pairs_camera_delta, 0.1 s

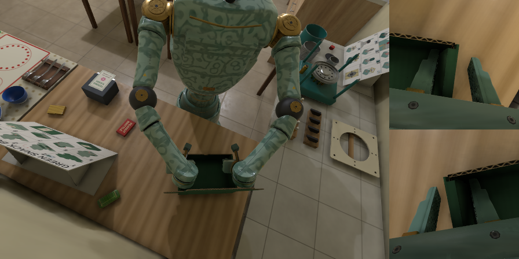R -78 142 814, -22 -4 98, 97 4 22, 38. L 171 146 843, -1 -5 100, 100 4 1, 38. Base. Camera 1587, 12 -44 -89

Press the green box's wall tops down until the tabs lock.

R: position x=-2 y=+5 z=+15 rotation rx=+1.0 ry=-0.4 rz=+0.3 | L: position x=-1 y=+6 z=+15 rotation rx=+0.4 ry=+0.5 rz=-0.2 | base forward=+0 left=+0 turn_left=+0.0
